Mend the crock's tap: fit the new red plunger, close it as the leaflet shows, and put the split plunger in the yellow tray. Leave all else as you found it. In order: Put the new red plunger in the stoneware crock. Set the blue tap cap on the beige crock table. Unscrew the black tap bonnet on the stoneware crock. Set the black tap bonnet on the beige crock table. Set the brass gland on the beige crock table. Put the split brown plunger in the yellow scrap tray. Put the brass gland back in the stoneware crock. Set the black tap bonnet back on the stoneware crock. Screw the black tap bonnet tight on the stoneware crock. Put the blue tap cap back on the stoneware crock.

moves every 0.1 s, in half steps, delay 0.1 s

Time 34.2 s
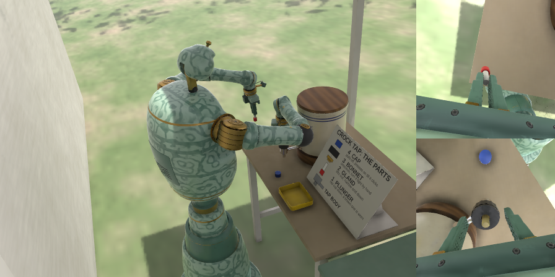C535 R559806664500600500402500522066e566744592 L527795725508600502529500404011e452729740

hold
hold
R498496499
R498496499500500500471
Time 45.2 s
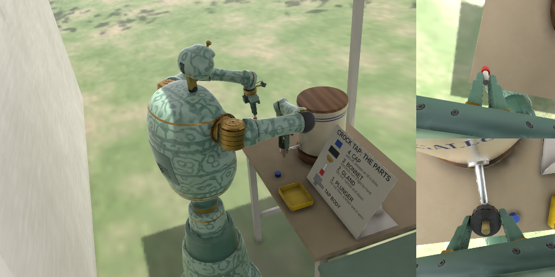C535 R559807664501600500554500416049e569727597 L527795725508600502529500404011e452729740

R498500499501394502500
R498500499501432502500
hold
R497500497501496502500
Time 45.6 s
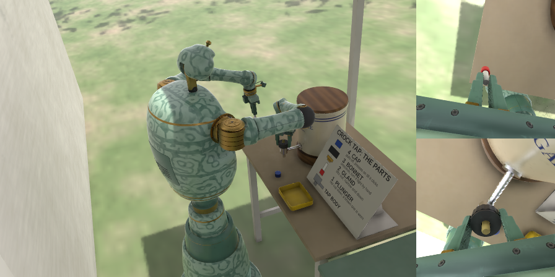C535 R559807664501600500588499453049e569724598 L527795725508600502529500404011e452729740

hold
hold
R499498498500500500500
hold
hold
hold
R499498498500500500500
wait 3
R499498498500500500512
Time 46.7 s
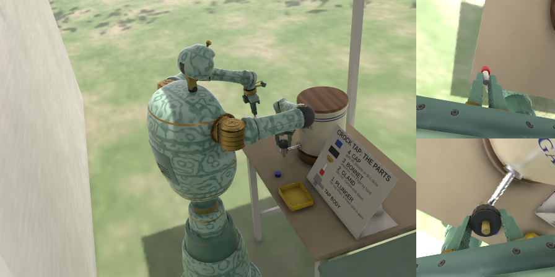C535 R559807664501600500589499454049e569724598 L527795725508600502529500404011e452729740

R499498498500504500500
R499500496501512502500
R498498499501550502500
R498498499500588500500
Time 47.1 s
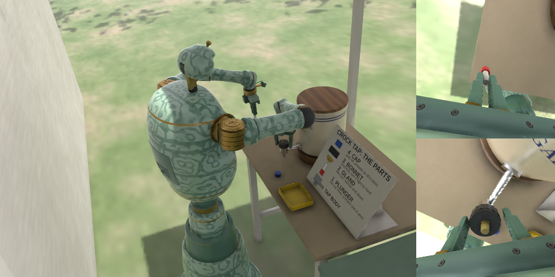C535 R559807664500600500581500441061e569725597 L527795725508600502529500404011e452729740

R498498501499610498500
R499498498500612500500
R500496500500612500500
R499496498500614500500
